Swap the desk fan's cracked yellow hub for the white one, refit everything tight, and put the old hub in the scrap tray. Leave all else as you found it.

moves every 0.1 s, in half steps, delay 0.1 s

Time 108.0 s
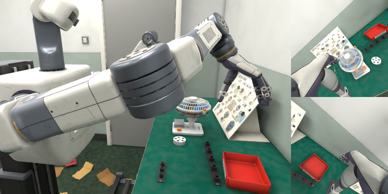C517 R571546390500600500599500485096t515488623i521606624m504606625r487607622l472604602e502518326 L531550510500600500401500515096t515512623i521394624m504394625r487393622l472396602e457561540

hold
B500500503
B500502509
B500503519
B500505530
B500506540
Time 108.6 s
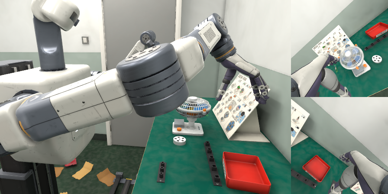C517 R572546399500600500599500490096t515488623i521606624m504606625r487607622l472604602e506518331 L526550516500600500401500510096t515512623i521394624m504394625r487393622l472396602e451561543

B501509549
B501510557
B501511565
B502512571
B503513576
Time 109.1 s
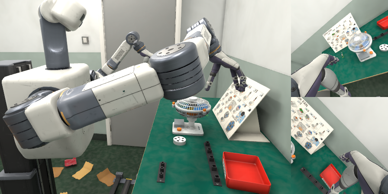C517 R571546432500600500600500508096t515488623i521606624m504606625r487607622l472604602e517518350 L505550539500600500400500492096t515512623i521394624m504394625r487393622l472396602e429561550

B504514581
B505515584
B505515586
B506515586
B508514586
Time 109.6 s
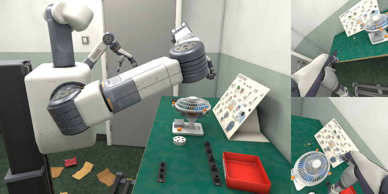C517 R557546489500600500592500540096t515488623i521606624m504606625r487607622l472604602e532518398 L460550569500600500408500461096t515512623i521394624m504394625r487393622l472396602e381562555

B509513583
B508512582
B508510576
B508509571
B508508564
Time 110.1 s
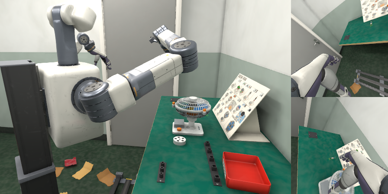C517 R533546532500600500577500563096t515488623i521606624m504606625r487607622l472604602e535518437 L417550582500600500423500437096t515512623i521394624m504394625r487393622l472396602e346562547

B507507557
B507505549
B505504539
B504503530
B503502520
